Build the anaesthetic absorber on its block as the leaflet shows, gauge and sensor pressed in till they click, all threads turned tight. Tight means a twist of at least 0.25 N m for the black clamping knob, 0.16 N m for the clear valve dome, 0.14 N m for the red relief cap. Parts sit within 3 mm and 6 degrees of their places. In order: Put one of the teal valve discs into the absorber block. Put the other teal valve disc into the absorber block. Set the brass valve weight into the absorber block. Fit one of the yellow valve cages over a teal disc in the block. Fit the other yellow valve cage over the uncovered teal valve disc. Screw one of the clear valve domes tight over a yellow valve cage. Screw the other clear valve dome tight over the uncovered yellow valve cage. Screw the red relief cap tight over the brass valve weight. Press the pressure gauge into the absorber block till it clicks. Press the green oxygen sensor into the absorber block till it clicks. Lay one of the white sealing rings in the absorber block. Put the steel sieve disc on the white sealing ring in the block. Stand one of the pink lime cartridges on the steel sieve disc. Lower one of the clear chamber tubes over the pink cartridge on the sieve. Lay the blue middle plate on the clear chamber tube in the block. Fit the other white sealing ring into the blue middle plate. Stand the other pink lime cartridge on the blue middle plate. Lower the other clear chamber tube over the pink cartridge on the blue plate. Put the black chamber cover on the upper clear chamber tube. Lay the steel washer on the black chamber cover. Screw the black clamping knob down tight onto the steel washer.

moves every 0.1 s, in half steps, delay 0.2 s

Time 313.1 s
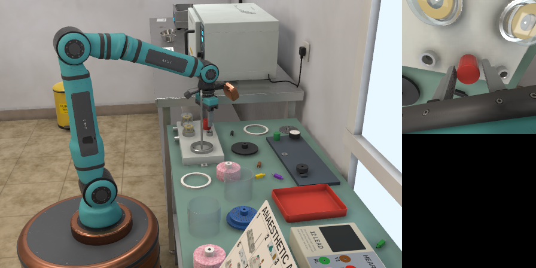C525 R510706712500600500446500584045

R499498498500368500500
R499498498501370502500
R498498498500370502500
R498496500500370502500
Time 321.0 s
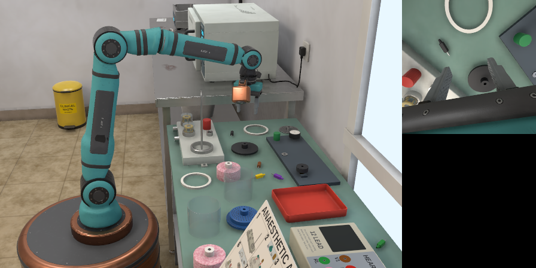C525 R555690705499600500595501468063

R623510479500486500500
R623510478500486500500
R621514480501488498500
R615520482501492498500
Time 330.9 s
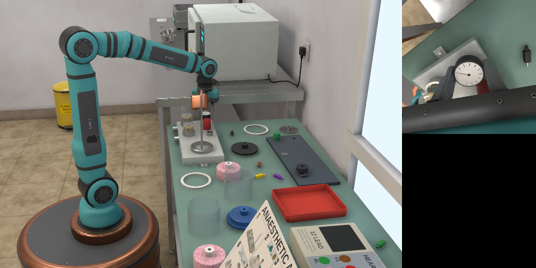C525 R509706728500600500598500478046

hold
hold
R498498498
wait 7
R498498498500500500514
R498494498
R496492499
hold
R498494498
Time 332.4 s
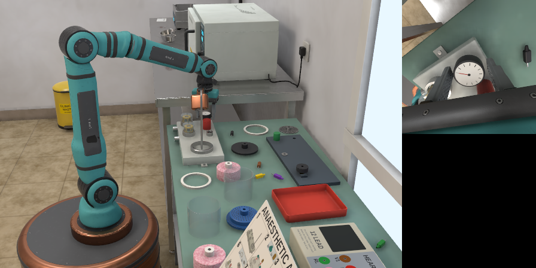C525 R509706728500600500598500478060

hold
R500494498
R498480498
R498460498
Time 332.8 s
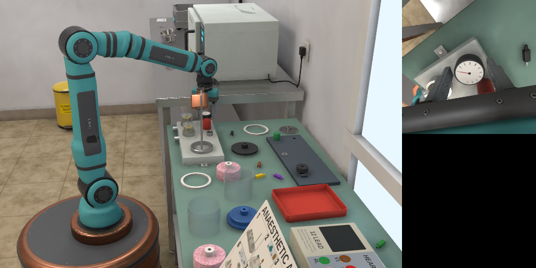C525 R508705728500600500598500478060

R505434495
R516420490
R544428478500494500500
R572446466500484500500
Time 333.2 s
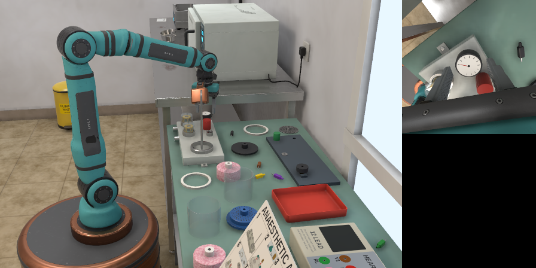C525 R509697728500600500598500478060

R604470451500462500500
R625484440500442500500
R637494433500428500500
R641500431500422500500
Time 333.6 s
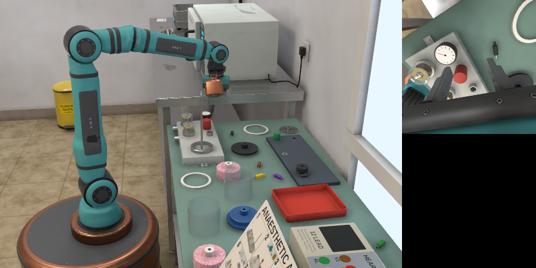C525 R520689723500600500599500488060

R641504431498420498500
R640508430498420498500
R641512431499420497500
R639516433501422498500
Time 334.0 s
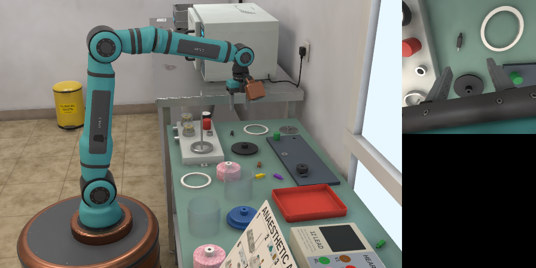C525 R548689710499600500592501539060

R628522439499434497500
R612528446500450497500
R587538459500470497500
R561548471
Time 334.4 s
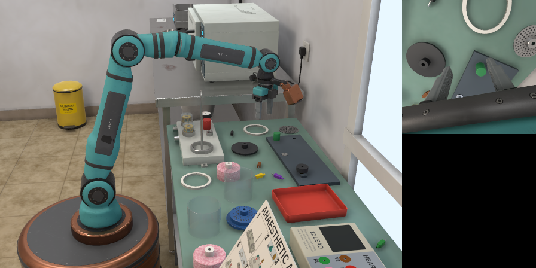C525 R572692699499600500566501575060

R535550484
R514542492
R505524496
hold
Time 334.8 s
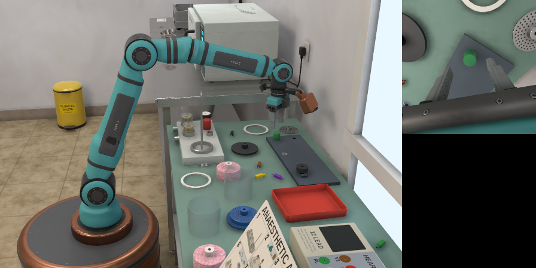C525 R583701694500600500558500581060

R499500498
hold
R497498500500498500500
hold
hold
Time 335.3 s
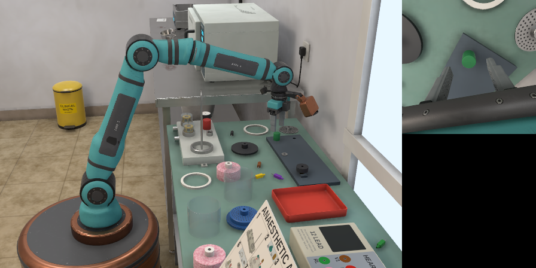C525 R583703694500600500559500581060

R498514497500500500483
R498530497
R499544498
R499544498
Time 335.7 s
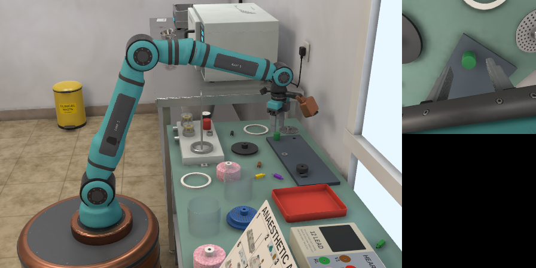C525 R583705694500600500558500582048

R497538500
R497530500
R497516500
R499506498
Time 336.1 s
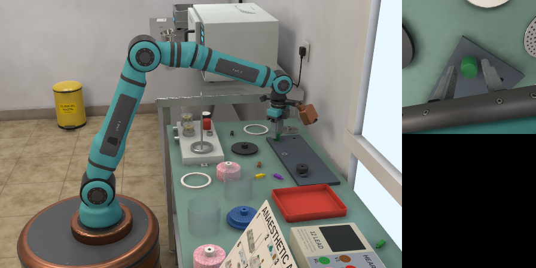C525 R583713694500600500558500582043

hold
hold
R499496498
R499496498500500500475
hold
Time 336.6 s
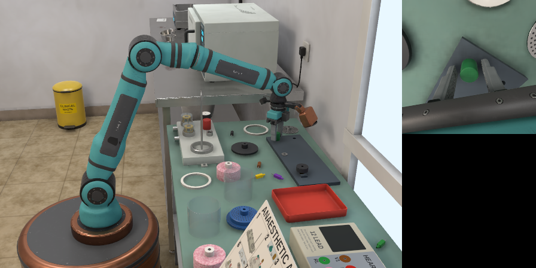C525 R583715694500600500558500582043

hold
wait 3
R497478500
R494456499
R484430499
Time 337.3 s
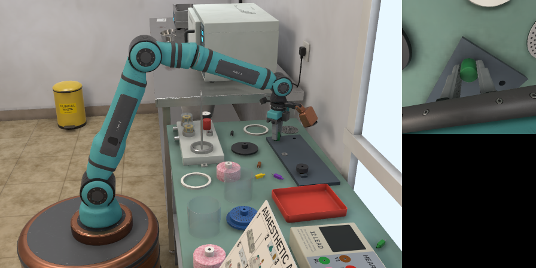C525 R583714694500600500558500582026

R467420499
R436426499
R408438499500502500500
R386454498
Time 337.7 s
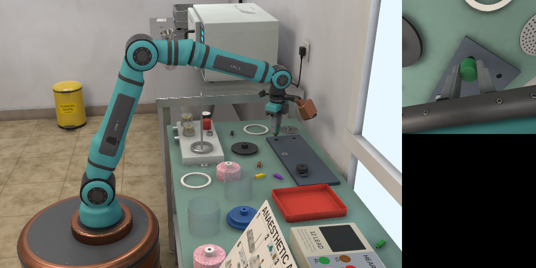C525 R582707694500600500558500582026

R377464500500502500500
R374470500500502500500
R374474500
R373478499501502502500
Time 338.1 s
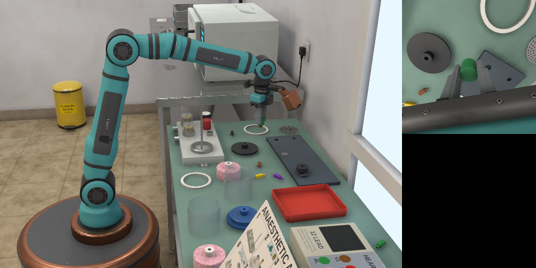C525 R563696694500600500559500581026

R373482499501504502500
R371484501
R373488500
R382496500500502500500
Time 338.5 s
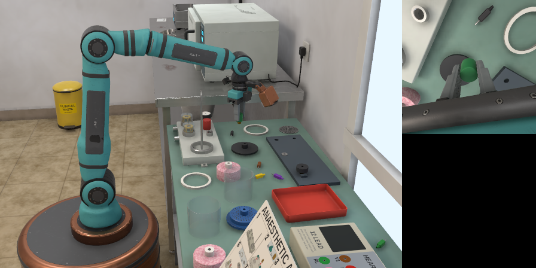C525 R541692694500600500560500580026

R396508499
R422526500
R447542500
R472546499
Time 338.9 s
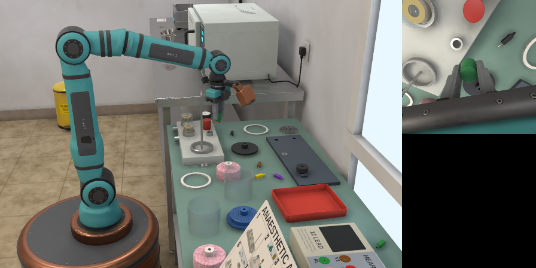C525 R522691694501600500561500579026

R487540500
R494524499
hold
hold
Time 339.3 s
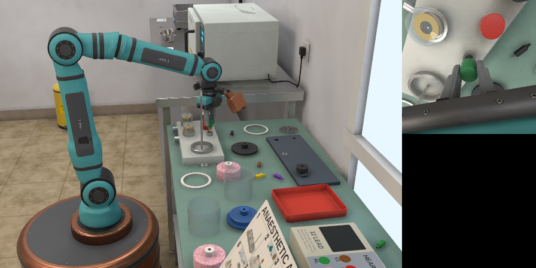C525 R513700694500600500561500579026

hold
hold
R498502501
R498508501
R498510501
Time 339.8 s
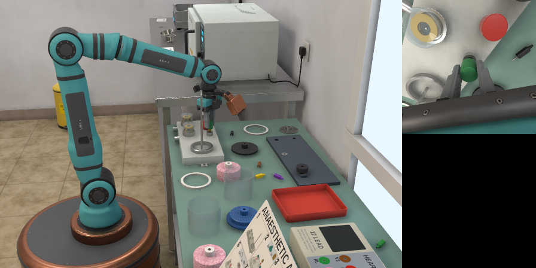C525 R513701694500600500561500579026

R497510500
R497510500
R499512498
R499512498
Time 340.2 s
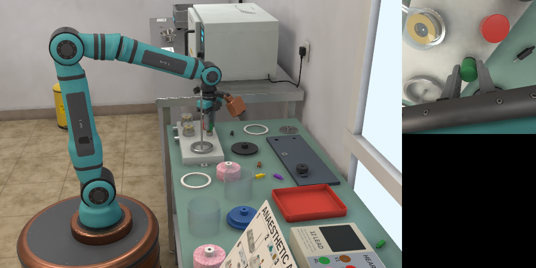C525 R513703694500600500561500579026

R499512498
R497510500
R497516500
R497520500
R497524500
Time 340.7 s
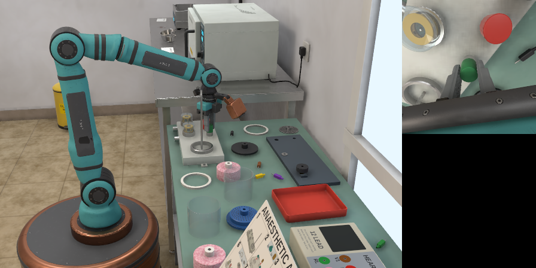C525 R513705694500600500561500579026

R497530500
R497532500
R497532500
R497498500
hold
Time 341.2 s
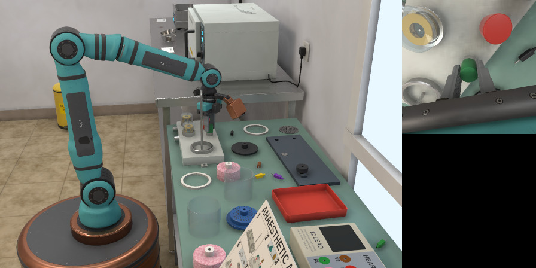C525 R513705694501600500561499579026

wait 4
R497494500
R497492500
R497490500
hold
hold
R497498500
hold
hold
hold
R499498498500500500500
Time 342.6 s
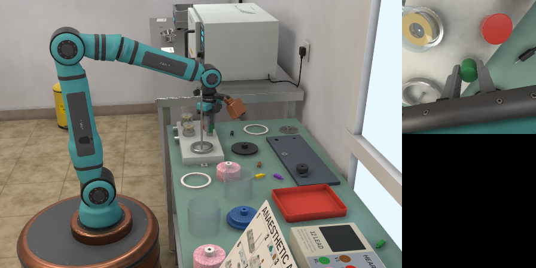C525 R513705694500600500561500579026

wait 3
R497498500500500500540
R497494500500500500540
R497490500500500500540
R497492500500500500540
R497494500500500500540
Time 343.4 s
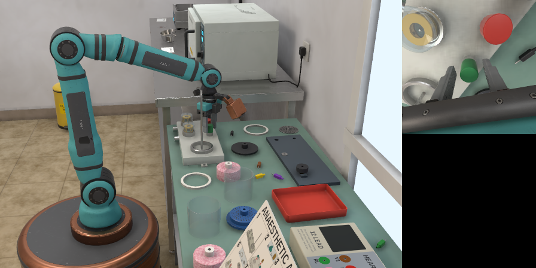C525 R513705694500600500561500579047

R499498498500500500520
hold
hold
hold
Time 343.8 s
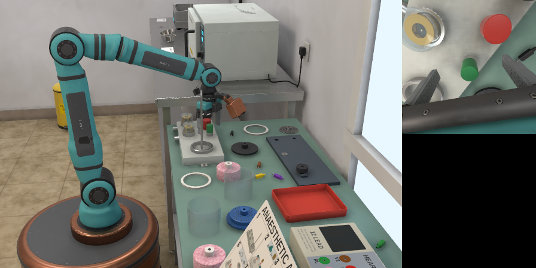C525 R513704694500600500561500579109

hold
R498492501
R497476500
R498456501
R504434502
R512424506
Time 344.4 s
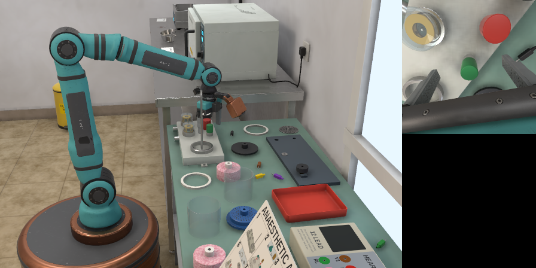C525 R513703694500600500561500579109

R534436514
R555458526
R581486536
R598502545500502500500
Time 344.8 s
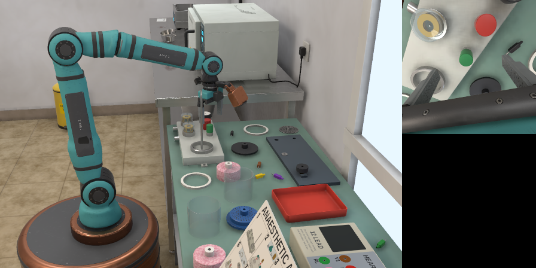C525 R515692695501600500561500579109

R608514548
R611520548500502500500
R611524548500502500500
R610528549
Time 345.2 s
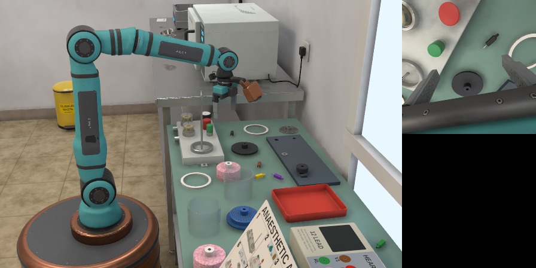C525 R529690701500600500562500579109

R608534549502502499500
R604536547502502499500
R599542544
R588546539
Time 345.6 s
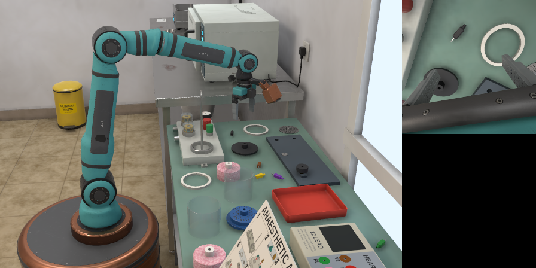C525 R549695710499600500562501578109

R567554528502502499500
R542556517
R519550508
R507538502
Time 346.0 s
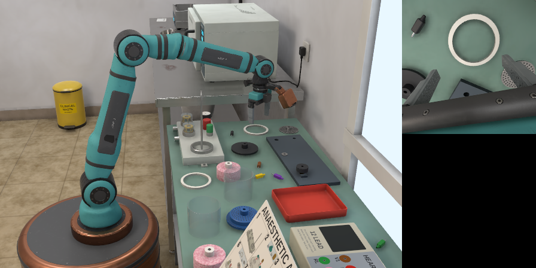C525 R568705719499600500563500577109

R500520500
R499508498
hold
R499498498
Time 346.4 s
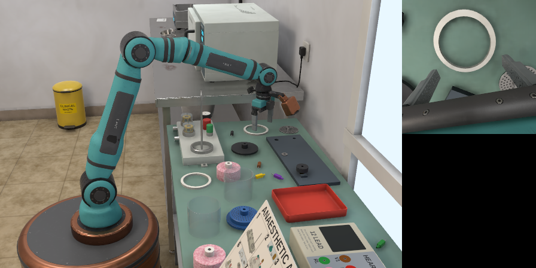C525 R571713720500600500564500577109

hold
R499500498
R499510498
R497520497
R497526497
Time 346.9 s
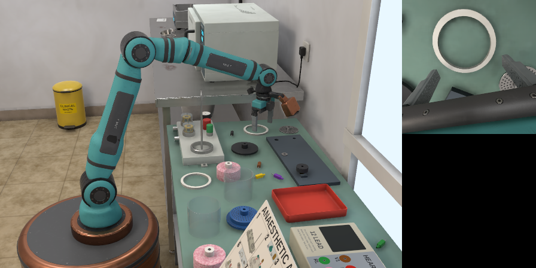C525 R571713720500600500564500577109

R496524498
R497518500
R494512502
R489506506
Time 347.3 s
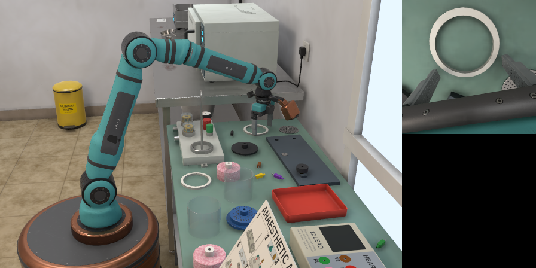C525 R571717720500600500564500577109

R486502509
R488498507
R491498505
R494498502
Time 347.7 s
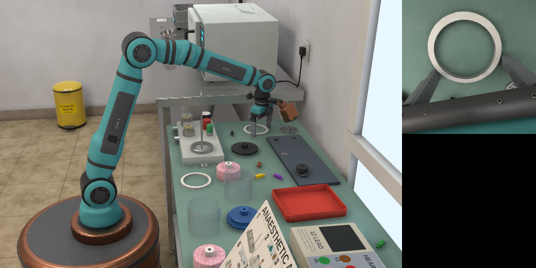C525 R570720721500600500564500577109

hold
hold
R497496500500500500497
hold
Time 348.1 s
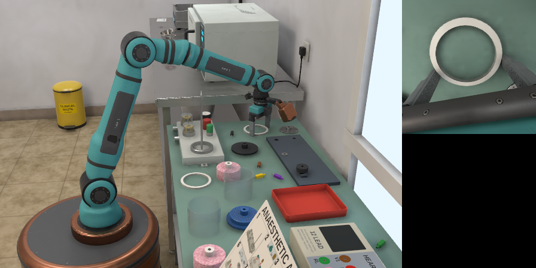C525 R569720722500600500564500577109

R499496498500500500497
hold
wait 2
R496474498
R492450494
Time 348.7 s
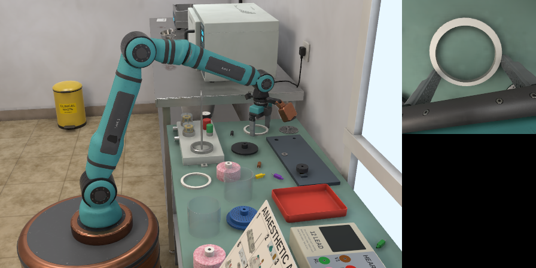C525 R569720722500600500564500577106

R482418481500502500500
R468400467500504500500
R453392453501512502500
R443394441503518503500
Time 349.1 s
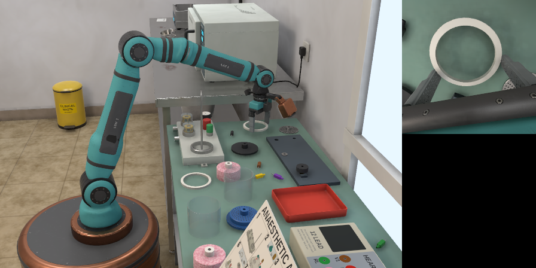C525 R568713721500600500564500577106

R436398433504526505500
R433402431505532506500
R431404430506536506500
R430406431506536505500
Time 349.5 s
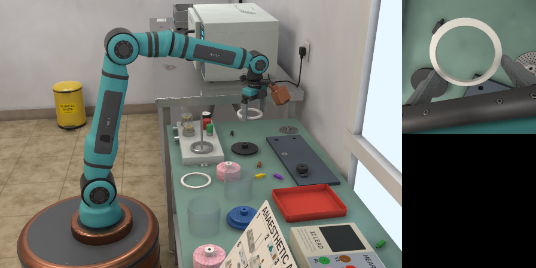C525 R559695711499600502571500570106

R430406431506536505500
R429406430508536506500
R430406430509536505500
R430408427507536504500
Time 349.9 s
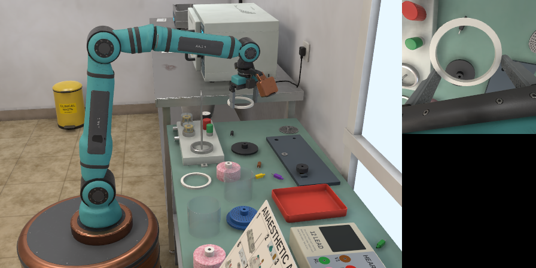C525 R547678699497600506585499553106

R429408429507536503500
R427410427507536503500
R427412427508536502500
R426418424507536504500
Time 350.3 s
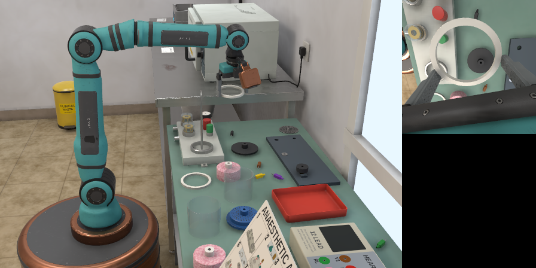C525 R536664688496599512594499535106

R423422423507532503500
R421430420506528503500
R421444420504522500500
R426464422502516500500
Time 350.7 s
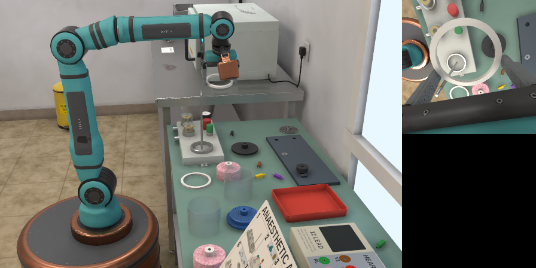C525 R523649675498598518599500513106

R437494435
R452520452
R471536471
R485536485500500500500
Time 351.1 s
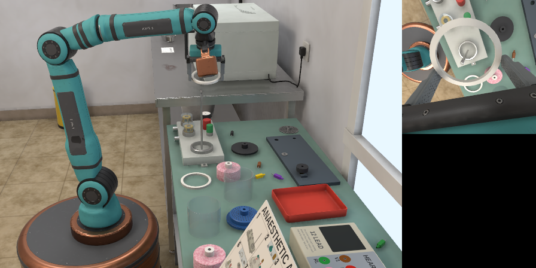C525 R508640660501598521600500499106

R494524494
hold
hold
hold
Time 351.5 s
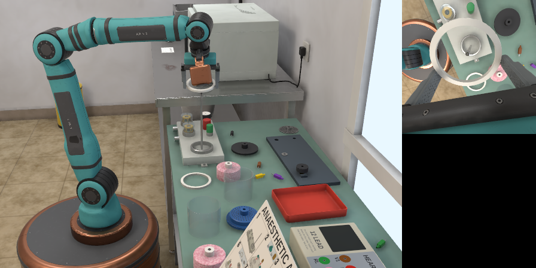C525 R505646656501598521600500499106

hold
hold
R498498502
R498500502
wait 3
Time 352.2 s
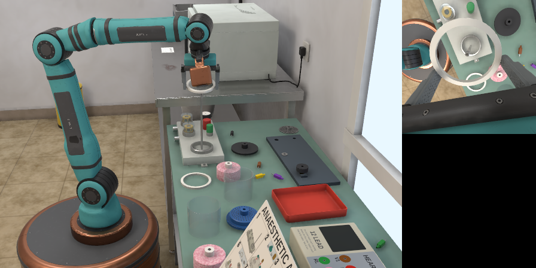C525 R505647656500598521600500499106

R498520502
R498546502
R498578502
R498596500
R498608500
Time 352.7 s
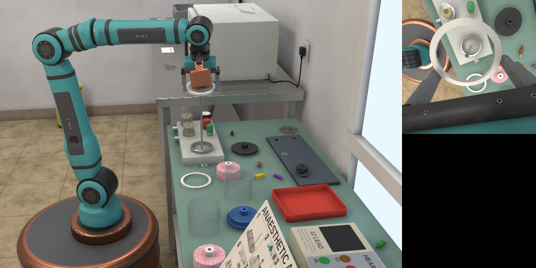C525 R505649656500598521600500499106

R498612500
R498614500
R498614500
R498612500
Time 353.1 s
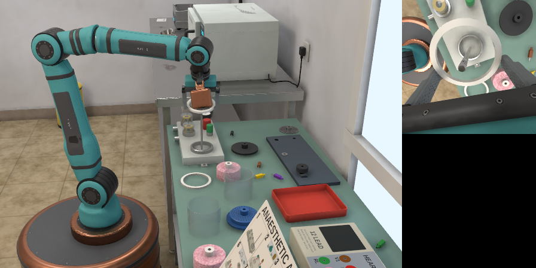C525 R505669656500598521600500499106

R498610500
R498604500
R498594500
R498574500
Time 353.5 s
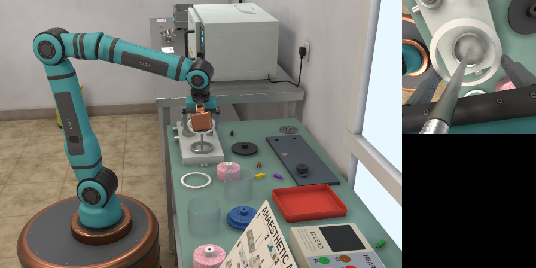C525 R505689656500598521600500499106

R498556500
R498542500
R498534500
R498526500
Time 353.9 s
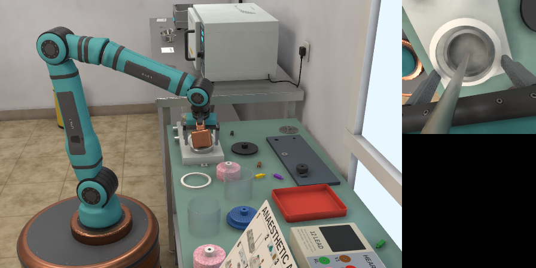C525 R505703656500598521600500499106

R498520500
R498512500
R498506500500500500497
hold
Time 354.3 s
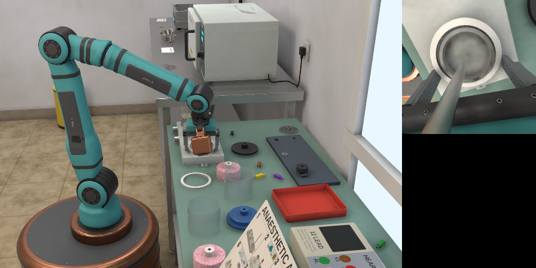C525 R505710656500598521600500499106

hold
hold
hold
R498498500
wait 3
R498498500500500500504
R500500500
hold
hold
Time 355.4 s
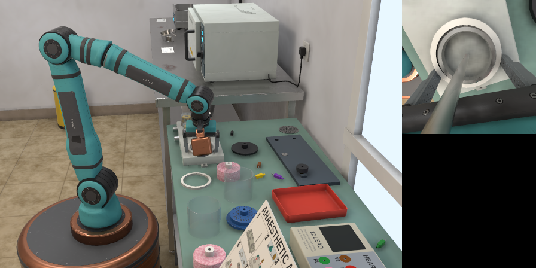C525 R505711656500598521600500499110

R498492500
R498474500
R498448500
R498418500
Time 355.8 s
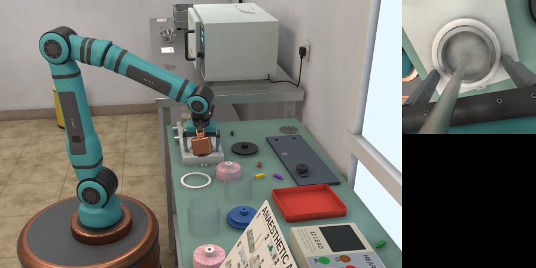C525 R505711656500598521600500499110

R498398500
R498386500
R498382500
R498380502
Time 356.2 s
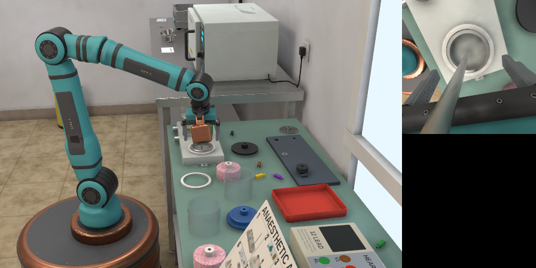C525 R505696656500598521600500498110

R498380502
R500382500
R498382500
R498382500
